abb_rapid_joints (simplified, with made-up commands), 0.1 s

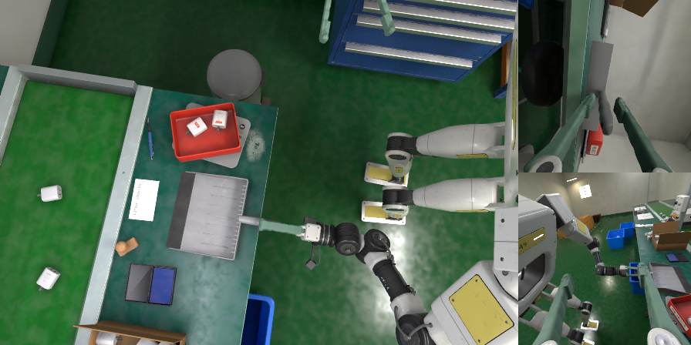R joints 96 48 -39 113 -65 42 -112, 467 -108 450, -25 91 -33, 97 26 -3, 124. L joints 46 39 -80 93 70 -13 -52, 600 296 47, 100 -1 0, 0 1 100, 38. Torso joints 415. Camera 605 363 1157, 3 -20 -98, -99 -15 0
T_ROB_R: MoveAbsJ [95.6,48.0,-38.7,112.7,-65.4,42.1,-111.8], v10, fine, tool0;
T_ROB_R: g_MoveTo 124.0;
T_ROB_L: MoveAbsJ [46.1,39.4,-80.1,92.9,69.8,-12.7,-51.7], v10, fine, tool0;
T_ROB_L: g_MoveTo 37.9;
Set_torso [414.8];

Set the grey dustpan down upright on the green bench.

T_ROB_R: MoveAbsJ [95.6,48.0,-38.7,112.8,-65.3,42.1,-111.7], v10, fine, tool0;
T_ROB_L: MoveAbsJ [44.1,45.9,-80.1,101.0,68.6,-16.3,-52.3], v400, fine, tool0;
T_ROB_L: g_MoveTo 59.9;
